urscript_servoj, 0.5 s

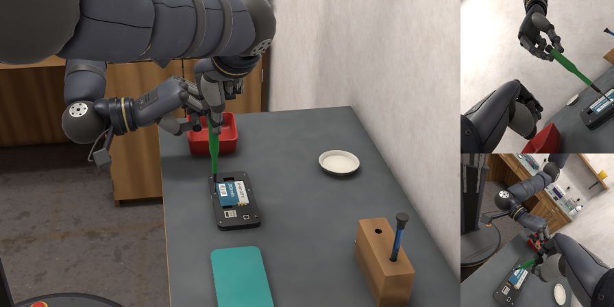R joints 70 42 -99 96 110 -51 -74, 429 -95 1026, 2 3 -100, -39 92 2, 1, tips 15 37 124, 16 61 125, 7 45 63, -10 43 56, -22 42 51. L joints 13 10 -85 77 -82 -93 102, 418 21 961, 83 26 -49, -51 2 -86, 0, tips 21 -44 81, 17 -48 124, 6 -44 74, -10 -40 66, -23 -38 60. Torso joints 920. Base. Camera 509 -868 1489, -6 83 -56, 100 7 -1
servoj([1.2260, 0.7271, -1.7240, 1.6814, 1.9231, -0.8956, -1.2932]) # right
rq_move(252) # right
set_thumb([0.015, 0.037, 0.124]) # right
set_index([0.016, 0.061, 0.125]) # right
set_middle([0.007, 0.045, 0.063]) # right
set_ring([-0.010, 0.043, 0.056]) # right
set_little([-0.022, 0.042, 0.051]) # right
servoj([0.2232, 0.1794, -1.4861, 1.3473, -1.4254, -1.6299, 1.7890]) # left
rq_move(255) # left
set_thumb([0.021, -0.044, 0.081]) # left
set_index([0.017, -0.048, 0.124]) # left
set_middle([0.006, -0.044, 0.074]) # left
set_ring([-0.010, -0.040, 0.066]) # left
set_little([-0.023, -0.038, 0.060]) # left
set_torso([0.920])
set_base([0.000, 0.000, 0.0000])

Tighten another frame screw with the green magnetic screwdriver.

servoj([1.2806, 0.3819, -1.7594, 1.3443, 1.9569, -1.5470, -2.1731]) # right
rq_move(255) # right
set_thumb([0.018, 0.056, 0.117]) # right
set_index([0.019, 0.044, 0.119]) # right
set_ring([-0.010, 0.042, 0.056]) # right
set_little([-0.021, 0.041, 0.051]) # right
servoj([0.2228, 0.1776, -1.4866, 1.3415, -1.4262, -1.6303, 1.7931]) # left
set_index([0.017, -0.048, 0.125]) # left
set_middle([0.006, -0.044, 0.075]) # left
set_torso([0.921])
set_base([0.000, 0.000, -0.0001])
